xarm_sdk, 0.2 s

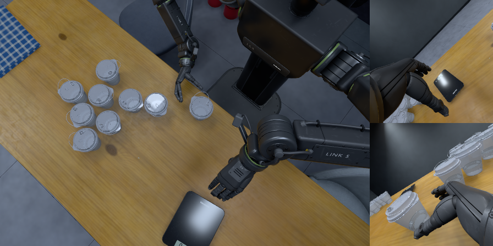R 336 -146 70, 25 93 -26, 97 -26 0, 81, tips 13 -10 103, 18 89 104, 4 89 106, -10 90 102, -24 87 86. L 532 146 389, 0 0 -100, -100 0 0, 81, tips 13 10 103, 18 -89 104, 3 -90 105, -11 -90 102, -24 -88 86. Camera 618 93 1038, -17 -17 -97, -68 73 -1
right.set_servo_cartesian([335.7, -145.9, 70.3, -179.4, -75.0, 74.3])
right.set_gripper_position(850)
right.move_thumb(13.0, -10.3, 103.3)
right.move_index(18.0, 88.6, 104.4)
right.move_middle(3.5, 89.1, 105.8)
right.move_ring(-10.5, 89.8, 102.4)
right.move_little(-23.7, 87.4, 86.0)
left.set_servo_cartesian([531.7, 145.6, 388.9, 179.9, 0.0, -90.0])
left.set_gripper_position(850)
left.move_thumb(12.6, 10.3, 103.3)
left.move_index(17.7, -89.0, 104.3)
left.move_middle(3.3, -89.5, 105.2)
left.move_ring(-10.5, -90.1, 102.1)
left.move_little(-23.7, -87.9, 85.7)

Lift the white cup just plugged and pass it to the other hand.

right.set_servo_cartesian([338.2, -137.9, 68.7, -179.3, -75.0, 74.3])
right.move_thumb(13.1, -10.2, 103.7)
right.move_index(18.1, 88.9, 104.5)
right.move_middle(3.5, 89.4, 105.9)
right.move_ring(-10.4, 90.4, 102.3)
right.move_little(-23.8, 88.3, 86.1)
left.set_servo_cartesian([531.8, 145.6, 389.0, 179.9, 0.0, -90.0])
